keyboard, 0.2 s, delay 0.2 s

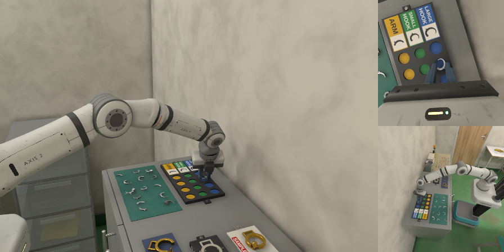R 68 569 1030, -6 91 41, 99 -1 16, 21. Base. Camera 599, 1 34 94, 100 -2 0

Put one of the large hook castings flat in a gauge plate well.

> f2 z15
